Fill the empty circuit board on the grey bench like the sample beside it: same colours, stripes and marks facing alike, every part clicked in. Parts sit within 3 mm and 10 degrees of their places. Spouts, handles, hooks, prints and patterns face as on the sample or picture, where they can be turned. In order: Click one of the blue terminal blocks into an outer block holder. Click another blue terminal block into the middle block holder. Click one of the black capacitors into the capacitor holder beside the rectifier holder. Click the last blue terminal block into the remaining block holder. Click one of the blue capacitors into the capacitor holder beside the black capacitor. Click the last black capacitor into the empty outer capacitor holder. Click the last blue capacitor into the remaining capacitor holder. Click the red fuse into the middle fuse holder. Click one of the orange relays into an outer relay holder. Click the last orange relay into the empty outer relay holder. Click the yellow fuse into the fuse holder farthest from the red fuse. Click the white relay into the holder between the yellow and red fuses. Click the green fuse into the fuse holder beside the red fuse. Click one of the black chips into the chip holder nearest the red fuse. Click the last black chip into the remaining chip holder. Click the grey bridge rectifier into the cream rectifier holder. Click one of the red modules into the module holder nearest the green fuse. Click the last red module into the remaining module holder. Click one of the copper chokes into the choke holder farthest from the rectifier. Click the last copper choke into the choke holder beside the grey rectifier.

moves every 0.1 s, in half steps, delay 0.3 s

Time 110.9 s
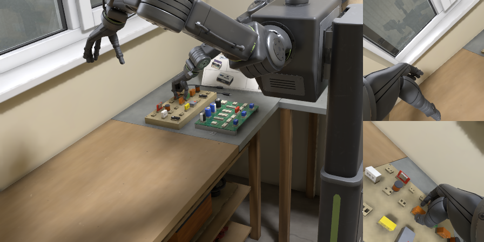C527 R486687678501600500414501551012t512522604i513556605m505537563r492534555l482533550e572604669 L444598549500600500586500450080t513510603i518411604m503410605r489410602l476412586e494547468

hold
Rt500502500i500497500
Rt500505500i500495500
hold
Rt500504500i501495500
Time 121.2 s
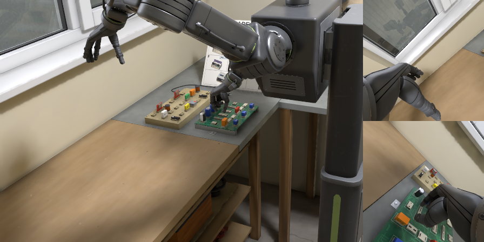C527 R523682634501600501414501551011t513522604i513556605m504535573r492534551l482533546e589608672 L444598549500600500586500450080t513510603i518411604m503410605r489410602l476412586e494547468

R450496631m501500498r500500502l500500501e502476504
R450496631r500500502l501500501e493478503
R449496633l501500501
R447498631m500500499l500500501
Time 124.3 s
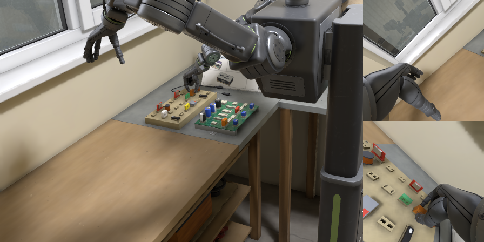C527 R498688697500600500414500550008t512524604i513553606m506536563r492534555l482533550e578601672 L444598549500600500586500450080t513510603i518411604m503410605r489410602l476412586e494548468

Rt500502500i500499499
Rt500503499i500495498
Rt501508497i501491496m500500498r500500498l500500498
Rt501512496i502488495m500500497l501500498
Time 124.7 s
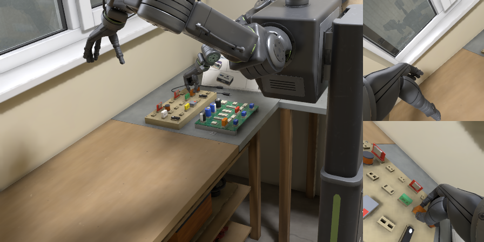C527 R498688697500600500414500550004t513527604i513549606m506537562r492534555l482533550e578601672 L444598549500600500586500450080t513510603i518411604m503410605r489410602l476412586e494548468

R503496500i502488496r500500497
R503484500i502489496m500500497l501500498
R508468496r500500498
R527448482m500500497r500500498l500500498
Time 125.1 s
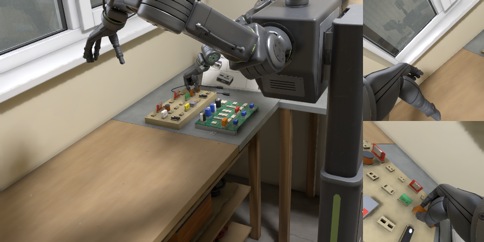C527 R498688697500600500414500550002t513527604i513548605m506537560r492534554l482533548e578601672 L444598549500600500586500450080t513510603i518411604m503410605r489410602l476412586e494548468

R552436468
R582446450m500500497r500500498l500500498e601466517
R603464436e610478511
R618482426m500500498r500500498l500500498
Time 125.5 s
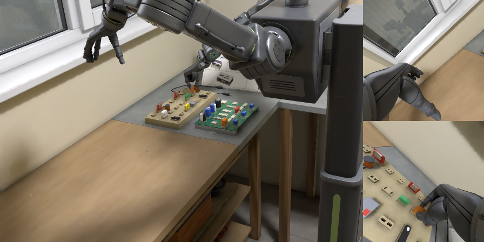C527 R500683696500600500414500551002t512528604i514548605m506537557r492534551l483533546e581599673 L444598549500600500586500450080t513510603i518411604m503410605r489410602l476412586e494548468

R623492422
R624498423t502511497m500501498r500501498l500501499
R624498423
R625502422
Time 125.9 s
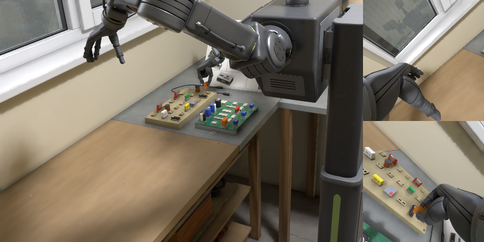C527 R515678687500600500414500551002t512528604i514548605m506537554r492534549l482533544e598595675 L444598549500600500586500450080t513510603i518411604m503410605r489410602l476412586e494547468

R624506423
R616522428
R603540436r499501499l500501499
R574550454
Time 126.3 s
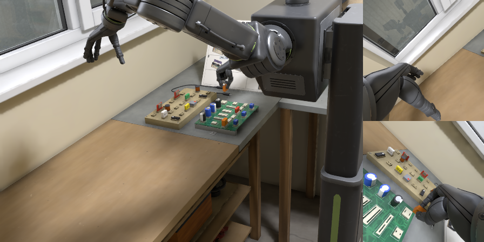C527 R535678675500600500414500551003t513528604i514548605m506538553r492535548l482534544e618595672 L444598549500600500586500450080t513510603i518411604m503410605r489410602l476412586e494547468

R545550470
R520534485
hold
R502506497
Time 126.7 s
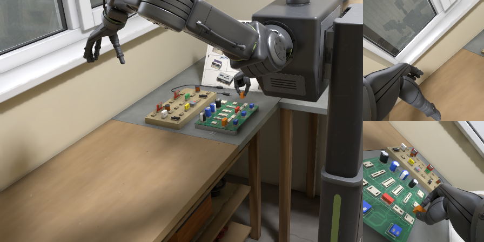C527 R550683666500600500414500551003t513528604i514548605m506538553r491535547l482535543e630595667 L444598549500600500586500450080t513510603i518411604m503410605r489410602l476412586e494547468

hold
hold
hold
hold
